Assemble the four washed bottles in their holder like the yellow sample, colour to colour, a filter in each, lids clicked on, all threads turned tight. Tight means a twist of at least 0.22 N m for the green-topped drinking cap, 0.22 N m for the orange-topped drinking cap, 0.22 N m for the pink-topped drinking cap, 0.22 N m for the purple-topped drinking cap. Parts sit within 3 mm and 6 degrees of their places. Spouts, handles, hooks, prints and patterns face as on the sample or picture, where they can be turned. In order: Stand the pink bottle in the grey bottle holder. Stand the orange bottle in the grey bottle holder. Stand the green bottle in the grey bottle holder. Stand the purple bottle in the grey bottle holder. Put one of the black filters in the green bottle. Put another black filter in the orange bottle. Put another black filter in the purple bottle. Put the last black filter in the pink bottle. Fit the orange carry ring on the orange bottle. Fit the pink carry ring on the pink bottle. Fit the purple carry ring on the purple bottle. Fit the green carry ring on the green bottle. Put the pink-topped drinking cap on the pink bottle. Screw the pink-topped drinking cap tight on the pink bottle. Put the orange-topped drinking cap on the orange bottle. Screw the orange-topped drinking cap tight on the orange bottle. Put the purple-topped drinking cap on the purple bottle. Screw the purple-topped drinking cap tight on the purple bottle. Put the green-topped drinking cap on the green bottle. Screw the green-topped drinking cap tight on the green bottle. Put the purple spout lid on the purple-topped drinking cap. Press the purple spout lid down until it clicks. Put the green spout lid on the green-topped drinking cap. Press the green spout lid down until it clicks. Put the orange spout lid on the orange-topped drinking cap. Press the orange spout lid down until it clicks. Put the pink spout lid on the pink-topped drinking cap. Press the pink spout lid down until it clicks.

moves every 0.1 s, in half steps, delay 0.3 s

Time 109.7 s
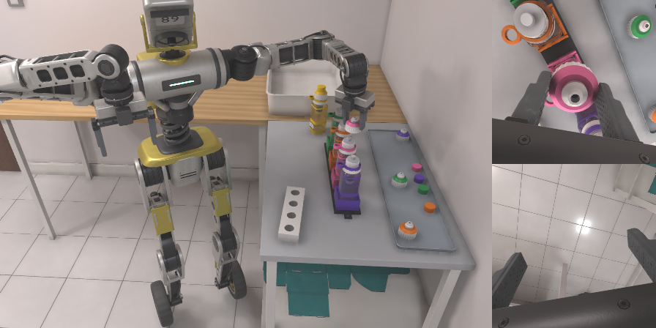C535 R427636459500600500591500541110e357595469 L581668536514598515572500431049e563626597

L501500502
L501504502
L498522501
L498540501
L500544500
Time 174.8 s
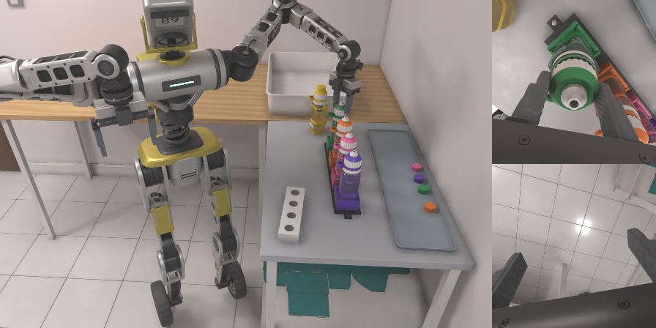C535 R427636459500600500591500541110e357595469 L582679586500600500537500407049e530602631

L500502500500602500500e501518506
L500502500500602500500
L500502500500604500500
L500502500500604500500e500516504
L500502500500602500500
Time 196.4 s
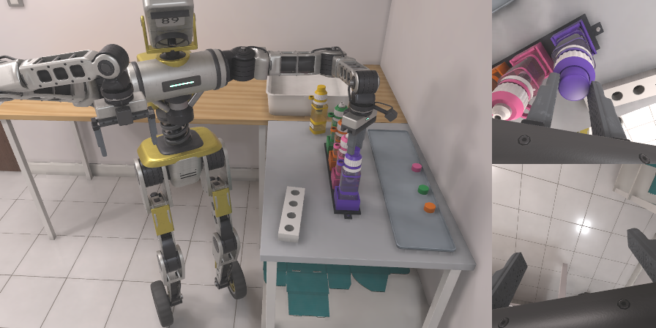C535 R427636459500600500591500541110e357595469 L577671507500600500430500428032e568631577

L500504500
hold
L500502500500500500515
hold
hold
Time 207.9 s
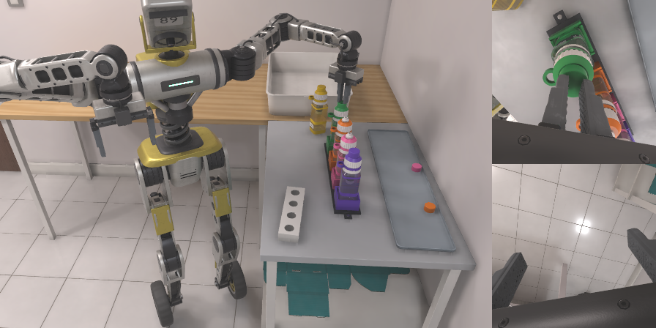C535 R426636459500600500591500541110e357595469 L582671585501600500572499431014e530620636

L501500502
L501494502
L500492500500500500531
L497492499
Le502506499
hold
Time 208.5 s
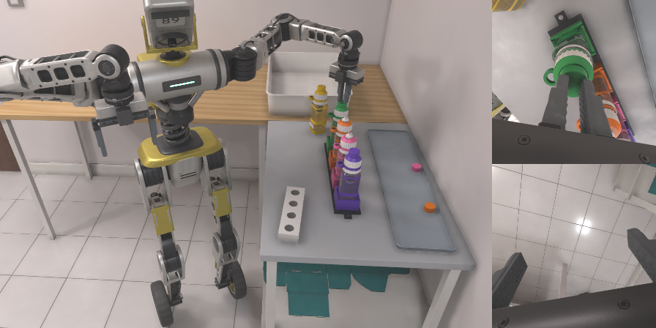C535 R427636459500600500591500541110e357595469 L582670586500600500572500430026e530619635

L502502499
L500514500
L500524500
L501518502
hold
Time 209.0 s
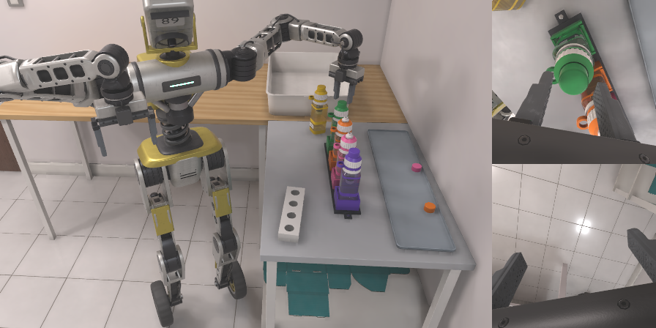C535 R427636459500600500591500541110e357595469 L582671585500600500572500430045e530620635

hold
L500500500500500500483
hold
hold
hold
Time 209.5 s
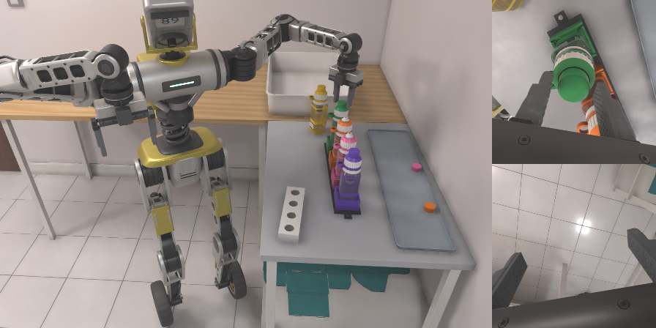C535 R427636459500600500591500541110e357595469 L582673586500600500572500430033e530620636

L500498500500500500494
L500494500
L500488500
L500490500
hold
L499498498
hold
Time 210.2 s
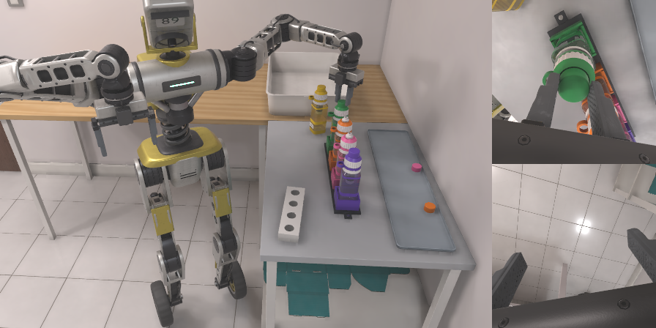C535 R427636459500600500591500541110e357595469 L582672586500600500572500430032e530620635

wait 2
L500504500
L500508500
L500508500
L500504500
hold
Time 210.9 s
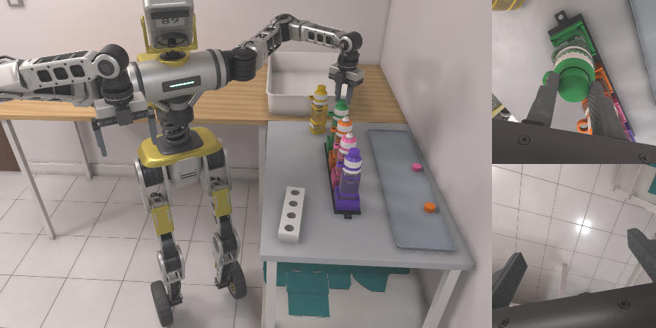C535 R427636459500600500591500541110e357595469 L582672585500600500572500430032e530620635

L500502500500500500515
hold
hold
hold
hold
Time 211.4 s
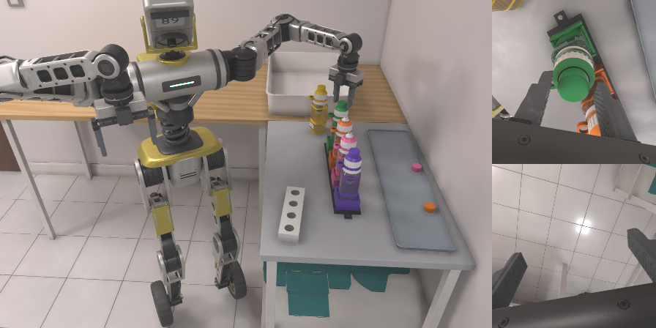C535 R427636459500600500591500541110e357595469 L582673585500600500572500430047e530620635

hold
L500474500
L505452496502504499500
L521462470505516496500e533500480
L542488443508530489500e559506461
L557512424512542483500
L565526416513546481500
L565534414510548480500
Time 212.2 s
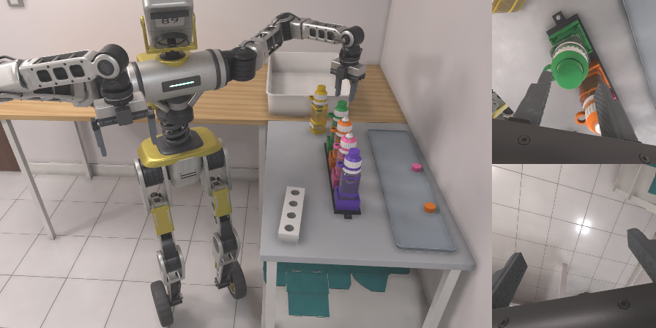C535 R427636459500600500591500541110e357595469 L585666581503600502566500425047e537620631

L565538412508548479500
L565542412507546477500
L565544412504546476500
L563546413502546477500
L562546411501546478500
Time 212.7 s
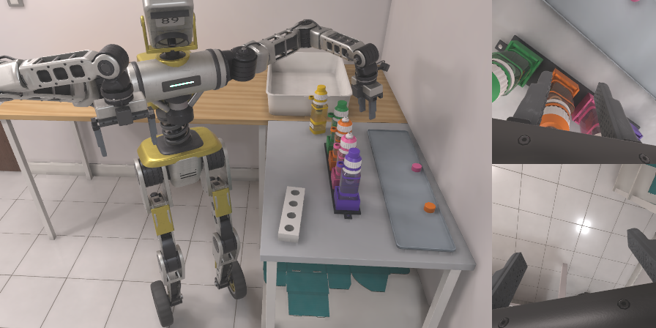C535 R427636459500600500591500541110e357595469 L603674558523597507528500404047e554622614

L562548411498546477500
L562550411496546478500
L560552412494544478500
L558556413494544478500
L557558415492544479500
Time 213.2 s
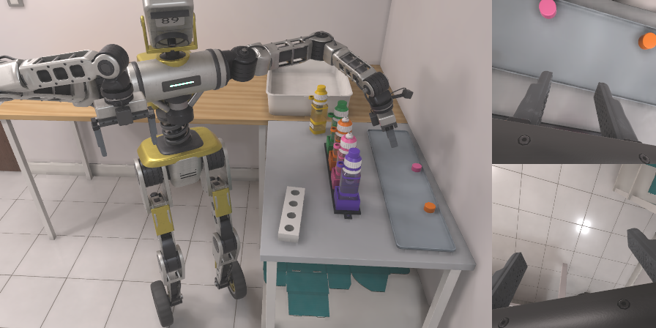C535 R427636459500600500591500541110e357595469 L620687534543590493485500401047e563628599

L554558417489542481500
L550560419489540481500e511534429
L548562424490538483500e504540423
L542548438489530485500
L529540458491522491500
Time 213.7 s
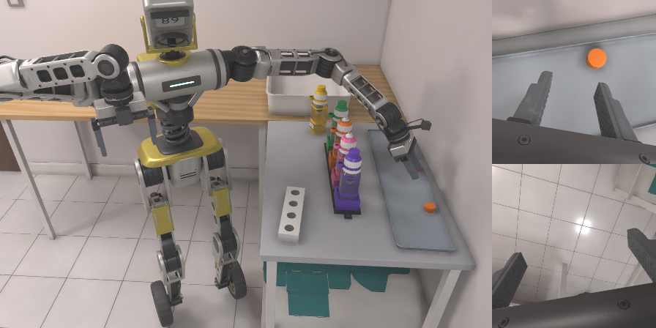C535 R427636459500600500591500541110e357595469 L635702510550580468447499415047e567637581

L517520479495512494500
L506506495
hold
hold
L501514502
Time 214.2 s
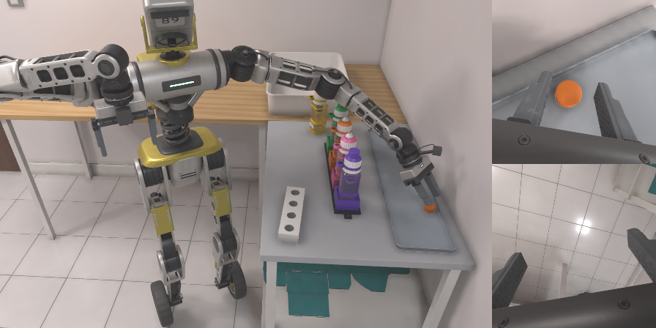C535 R427636459500600500591500541110e357595469 L642713498549573452430500428047e566646569

L501528502
L500532500
L501526502
L498514501
hold
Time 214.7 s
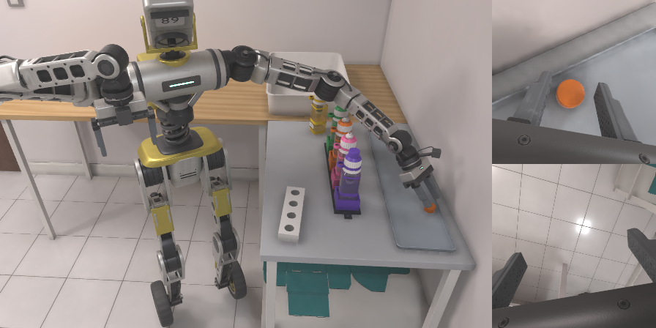C535 R427636459500600500591500541110e357595469 L643717498549573452430500428047e565648567

hold
L502498499500500500478
hold
L500500500
hold
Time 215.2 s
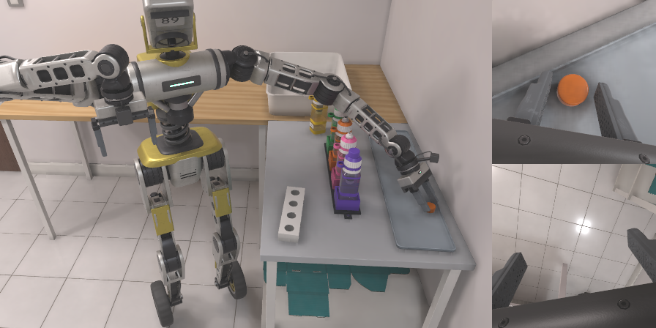C535 R427636459500600500591500541110e357595469 L642719498549573452430500428047e565649566

hold
hold
L500474500500500500490
L495444504500502500500
L479426521501510502500
L461424538501520502500
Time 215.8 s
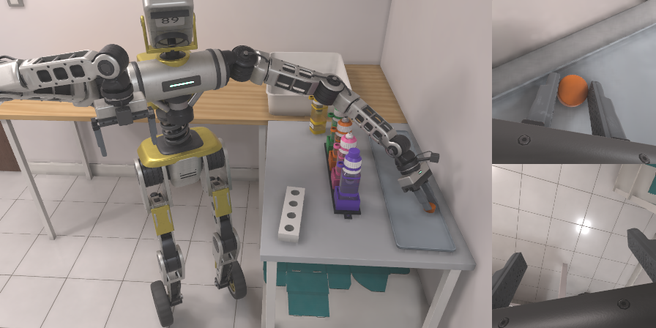C535 R427636459500600500591500541110e357595469 L642717498549573452430500428032e565648567

L448424549500526500500
L440428555500530500500
L437432559500532500500
L437434559498532501500
L435438559499532503500
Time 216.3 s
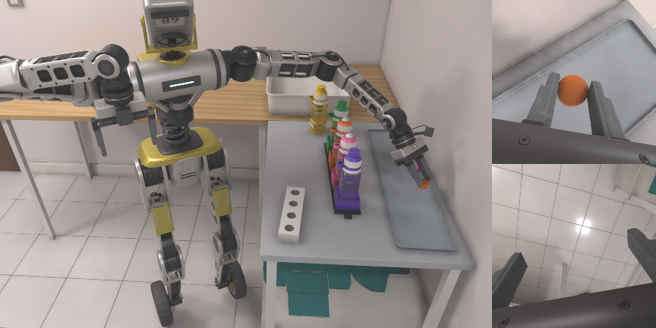C535 R427636459500600500591500541110e357595469 L632697508540573445419501442032e565634591

L434440562501534502500
L432440563500534500500e456470571
L431444564500534500500
L428448567501536502500
L429450569501536502500
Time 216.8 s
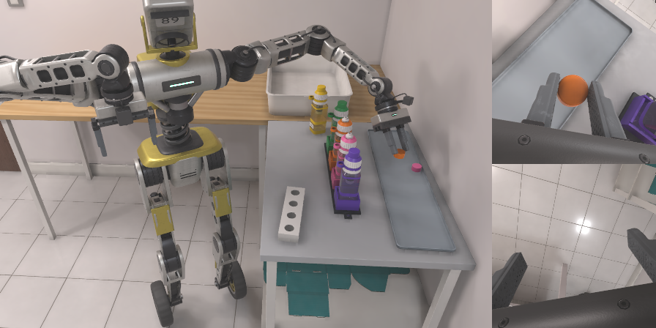C535 R427636459500600500591500541110e357595469 L614680525522573436405501468032e555621612

L427454570498538501500
L426460573498538501500
L426466573500538500500
L427476570501536502500
L440486559499530503500
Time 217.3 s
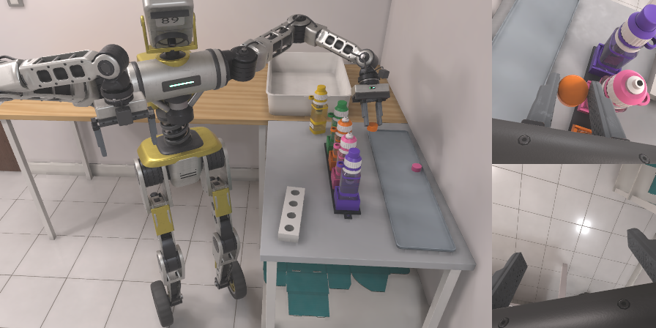C535 R427636459500600500591500541110e357595469 L594667544500573432400501500032e540617628

L455496546498524501500e470512521
L476500525500514500500
L493500508
hold
hold
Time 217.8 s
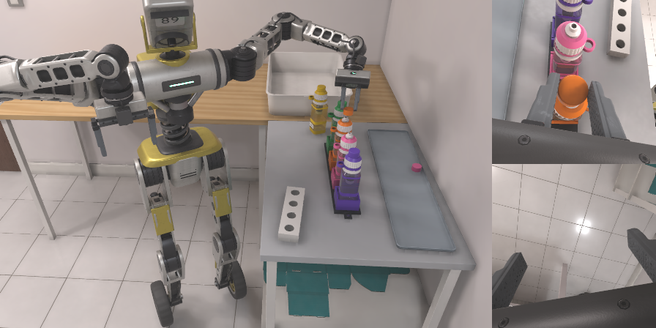C535 R427636459500600500591500541110e357595469 L580664558484573434403500524032e530618635

L500516500
L500532500
L500536500
L500528500
L500516500
hold
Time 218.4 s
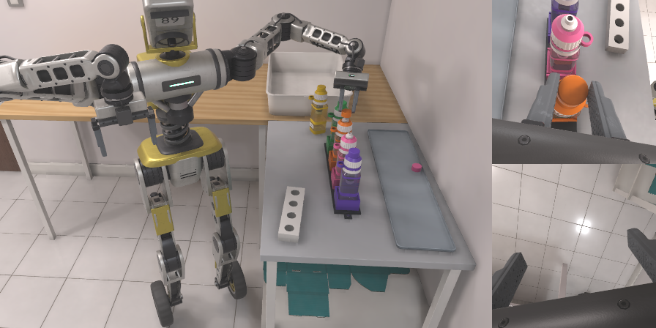C535 R427636459500600500591500541110e357595469 L580668558483573434403500524032e530619635

hold
hold
L500502500500500500513
hold
hold
